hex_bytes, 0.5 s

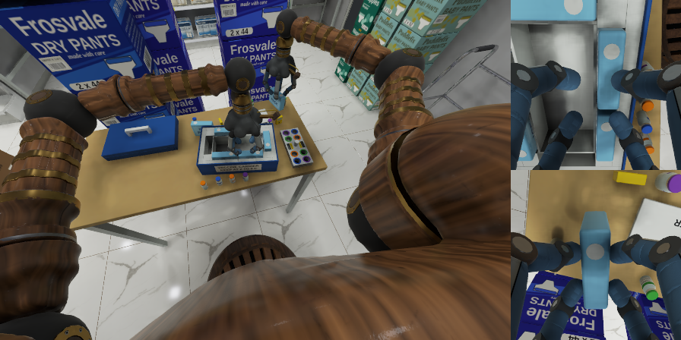R 114 555 778, 0 100 0, -97 0 24, 44, tips 0 -33 178, 31 0 179, 0 31 178, -31 -1 179. L -40 541 428, 0 100 -1, 75 -1 -66, 52, tips 0 36 178, 36 0 179, 0 -36 179, -36 0 179. Base. Camera 672, 0 87 50, 100 0 0

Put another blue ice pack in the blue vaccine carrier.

CC39955CA7B17E029FD9780080080080080080080080080080080080073F272659805818804B9480080B80D8008008008008008007F0802800800800800
